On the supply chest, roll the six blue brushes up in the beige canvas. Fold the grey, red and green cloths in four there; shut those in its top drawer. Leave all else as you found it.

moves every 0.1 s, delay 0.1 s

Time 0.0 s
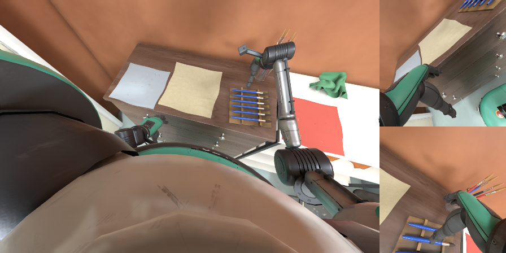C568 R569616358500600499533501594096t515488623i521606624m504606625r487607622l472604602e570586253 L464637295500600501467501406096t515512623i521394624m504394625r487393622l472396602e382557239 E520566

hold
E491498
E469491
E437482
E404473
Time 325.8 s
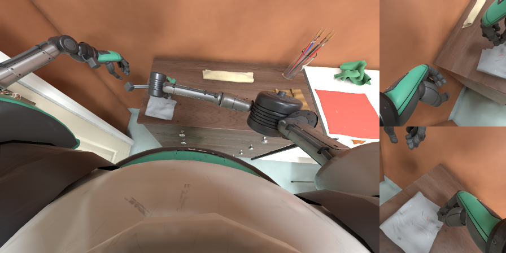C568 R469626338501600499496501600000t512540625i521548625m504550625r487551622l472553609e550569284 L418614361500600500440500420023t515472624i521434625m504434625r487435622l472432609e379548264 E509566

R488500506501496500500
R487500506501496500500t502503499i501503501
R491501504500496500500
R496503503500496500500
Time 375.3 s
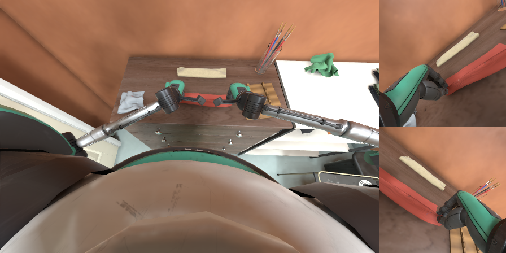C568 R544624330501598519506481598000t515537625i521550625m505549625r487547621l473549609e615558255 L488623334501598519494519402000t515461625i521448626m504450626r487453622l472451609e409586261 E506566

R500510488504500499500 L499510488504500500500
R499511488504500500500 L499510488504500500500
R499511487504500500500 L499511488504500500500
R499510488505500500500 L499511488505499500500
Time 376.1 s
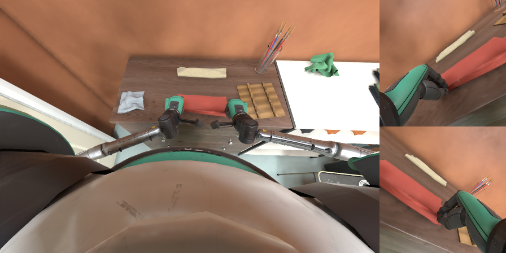C568 R543632320502595531506469595000t515537625i521550625m505549625r487547621l473549609e614563248 L487632324502595531495531405000t515461625i521448626m504450626r487453622l472451609e406587250 E506566

R500505491503500500500 L499505492503500500500
R500504492503500500500 L500504493503500500500
R500504493503500500500 L500503493503500500500
R500503495 L500502495
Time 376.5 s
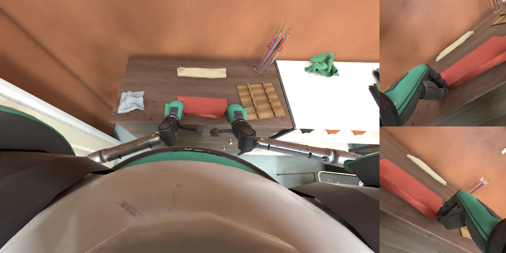C568 R543635316502594535506465593000t515537625i521550625m505549625r487547621l473549609e614565246 L487634321502594535495535407000t515461625i521448626m504450626r487453622l472451609e406587247 E506566

R500502497 L500502497
L500501499
hold
hold
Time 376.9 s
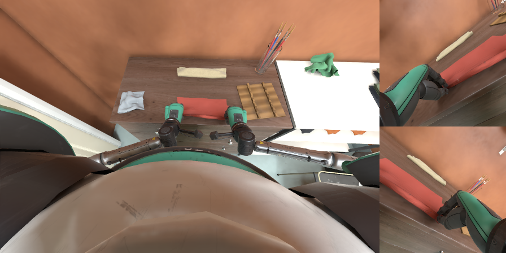C568 R543636315502593537506463593000t515537625i521550625m505549626r487547621l473549609e614565245 L487635319502593537495537407000t515461625i521448626m504450626r487453622l472451609e405588246 E506566

hold
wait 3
R500492501498500500500e503493504 L500492501498500500500
R501484502495500500500 L500484503495500500500
R501477504493500500500 L500477504493500500500e498497513
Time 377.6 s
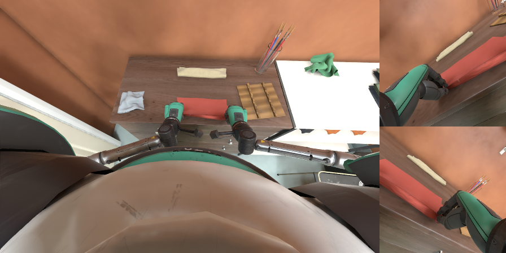C568 R543633315502594535506465594000t515537625i521550625m505549626r487547621l473549609e615564246 L487633319502594535495535406000t515461625i521448626m504450626r487453622l472451609e405588247 E506566

R501474505491500500500 L500474505491500501500e499497515
R501471506491500501500 L500472505491500501500e502498515
R501471505491500501500 L500471505491500501500
R500472504492500500500 L500472505492500501500
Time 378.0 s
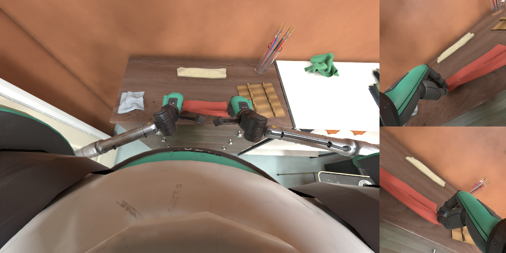C568 R544622316501597522506478597000t515537625i521550625m505549625r487547621l473549609e617558248 L487622321501597522495523403000t515461625i521448626m504450626r487453622l472451609e405586252 E506566

R501471505492500500500 L500471505492500500500
R501472505492500501500 L500472505492500500500
R500472504492500501500 L500472504492501501500
R500473503493500500500 L500473503493501501500
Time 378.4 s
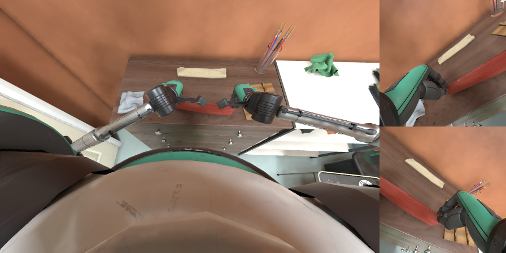C568 R544610318501599510506490599000t515537625i521550625m505549625r487547621l473549609e619553251 L487609322501599510495510401000t515461625i521448626m504450626r487453622l472451609e409586259 E506566

R500474502493500500500 L500475502494500501500
R500479501494500500500 L500479502495500501500
R500485501496500500500 L500484501496500500500
R500492501 L500492500
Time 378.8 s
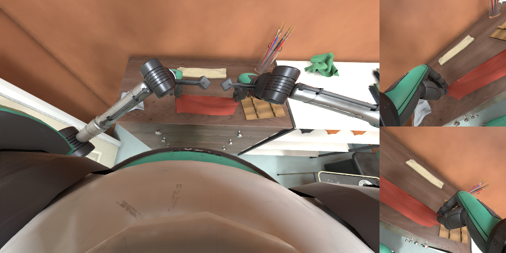C568 R544600318501600501506499600000t515537625i521550625m505549625r487547621l473549609e619549254 L487599323500600502494502400000t515461625i521448626m504450626r487453622l472451609e413587265 E506566

hold
hold
hold
hold
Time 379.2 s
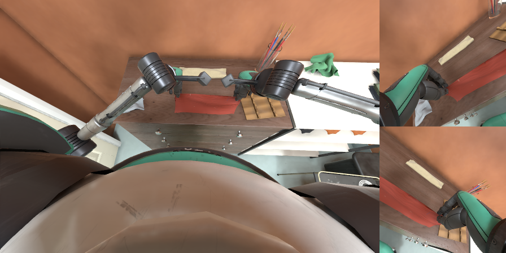C568 R544599318501600500506500600000t515537625i521550625m505549625r487547621l473549609e619549254 L487598323500600501494501400000t515461625i521448626m504450626r487453622l472451609e414586267 E506566

hold
R501500500
hold
hold
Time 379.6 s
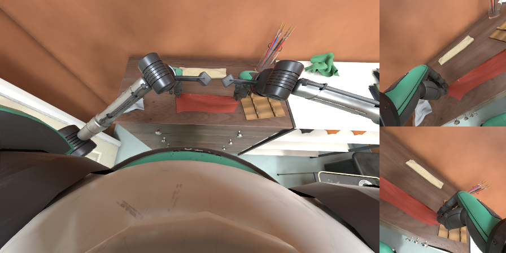C568 R544599318501600500506500600000t515537625i521550625m505549625r487547621l473549609e619548254 L487598323500600501494501400000t515461625i521448626m504450626r487453622l472451609e414586266 E506566

hold
hold
hold
hold
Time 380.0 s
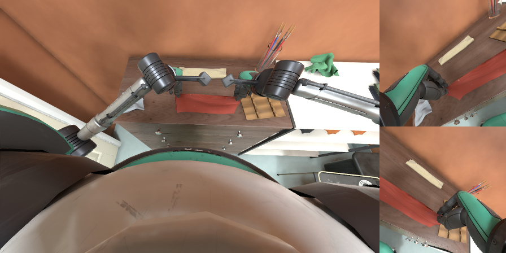C568 R544599318501600500506500600000t515537625i521550625m505549625r487547621l473549609e619548254 L487598323500600501494501400000t515461625i521448626m504450626r487453622l472451609e414586266 E506566

hold
hold
hold
hold
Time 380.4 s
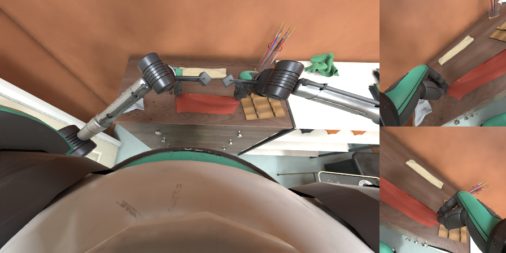C568 R544599318501600500506500600000t515537625i521550625m505549625r487547621l473549609e619548254 L487598323500600501494501400000t515461625i521448626m504450626r487453622l472451609e414586266 E506566

hold
hold
hold
hold
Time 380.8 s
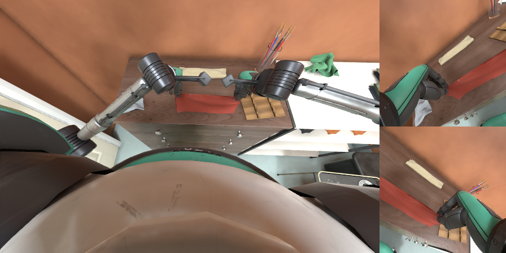C568 R544599318501600500506500600000t515537625i521550625m505549625r487547621l473549609e619548254 L487598323500600501494501400000t515461625i521448626m504450626r487453622l472451609e414586266 E506566

hold
hold
hold
hold
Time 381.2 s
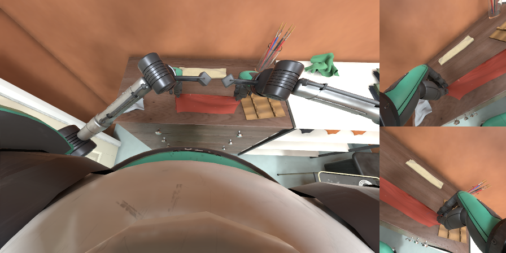C568 R544599318501600500506500600000t515537625i521550625m505549625r487547621l473549609e619548254 L487598323500600501494501400000t515461625i521448626m504450626r487453622l472451609e414586266 E506566

hold
hold
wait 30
R500502499 L499502500
R500505498 L499505499
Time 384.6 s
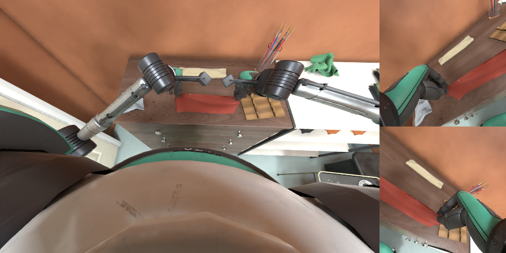C568 R544599318501600500506500600000t515537625i521550625m505549625r487547621l473549609e619548254 L487598323500600501494501400000t515461625i521448626m504450626r487453622l472451609e414586266 E506566

R500508498500500501500 L499508499
R500509499e500499500 L500509499499500501500
R500510501499500500500 L500510501e498499500
R500510503498500500500 L500511503499500500500e497498500
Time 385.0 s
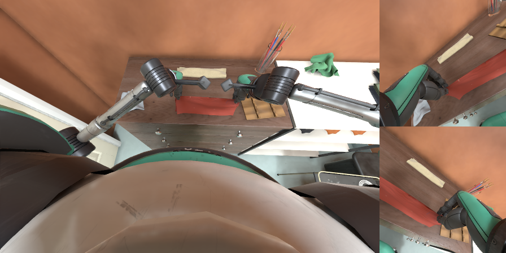C568 R544603318500600500506500600000t515537625i521550625m505549625r487547621l473549609e619549254 L487602323500600500494500400000t515461625i521448626m504450626r487453622l472451609e414587265 E506566

R500511506 L500511506498500500500
R500512509498500500500 L499512509
R500511511497500500500 L500511511498500500500
R501510511 L500511511497500500500
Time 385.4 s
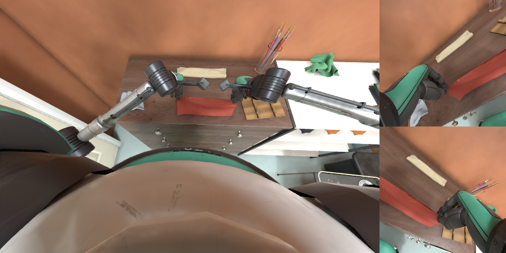C568 R544608321500600497506503600000t515537625i521550625m505549625r487547621l473549609e618550256 L487607326499600497494497400000t515461625i521448626m504450626r487453622l472451609e413586265 E506566

R502509511498500501500 L501510511497500500500
R501509511497500501500 L501509511498500500500
R501509512497500500500 L501508512498500500500
R501508512498500500500 L500508512497500500500
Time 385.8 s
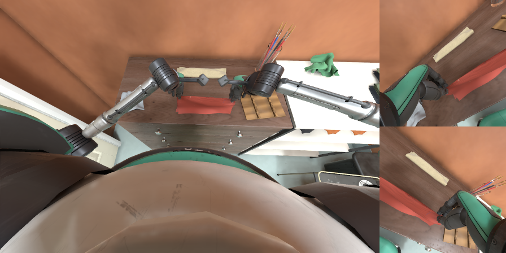C568 R544612326499600492506508600000t515537625i521550625m505549625r487547621l473549609e616552258 L487612330499600493494493400000t515461625i521448626m504450626r487453622l472451609e415587267 E506566

R501508512498500500500 L500509512497500500500
R501509512497500500500 L501509511497500500500
R501509512497500500500 L501509511497500501500
R501509512497500500500 L501510512497500500500
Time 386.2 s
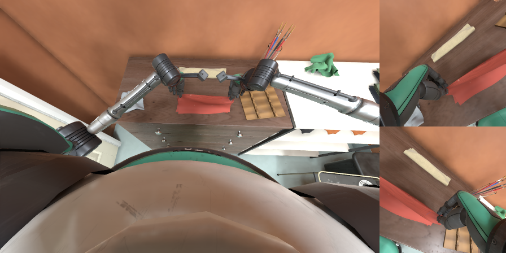C568 R544617331499599487506513599000t515537625i521550625m505549625r487547621l473549609e613554262 L488616336499599487494487401000t515461625i521448626m504450626r487453622l472451609e419587270 E506566

R501509512496500500500 L501510512497500500500
R501510511496500501500 L500510511496500500500
R501510511497500501500 L500509511496500500500
R501509511497500500500 L500509511497500500500
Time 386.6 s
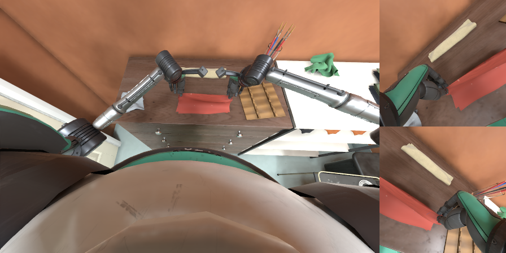C568 R545621335498598482505518598000t515537625i521550625m505549625r487547621l473549609e610556265 L488620340499598482494482402000t515461625i521448626m504450626r487453622l472451609e421586272 E506566

R501509511496500500500 L501510511497500501500
R501509511496500500500 L500510511496499501500
R501510511496500500500 L501509511496500500500
R501510512496500500500 L501509511496500500500
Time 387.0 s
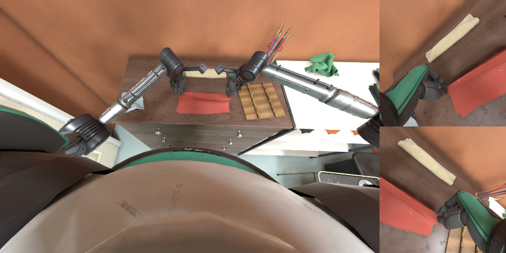C568 R545625340498597476505524597000t515537625i521550625m505549625r487547621l473549609e607557269 L488624345498597476495476403000t515461625i521448626m504450626r487453622l472451609e424586275 E506566

R501510511496500500500 L500510511495500500500
R501509511495500500500 L500510511495500500500
R501509511495500500500 L500509511495500500500
R501509511495500501500 L501509511495500501500
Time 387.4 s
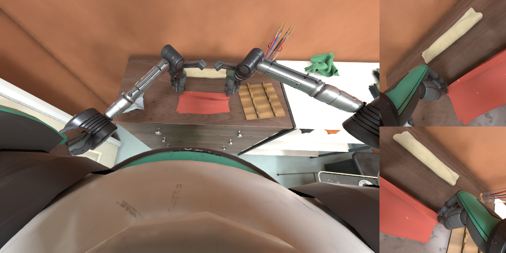C568 R545629345498595469505531595000t515537624i521550626m505549625r487547621l473549609e602559273 L488629350498595469495469405000t515460625i521448626m504450626r487453622l472451609e428585279 E506566

R501508511495500501500e489499511 L501509511495500501500
R501507510495500500500 L501508510495500500500
R501507509496500500500 L500507509496500500500
R501506508497500500500 L500506508497500500500
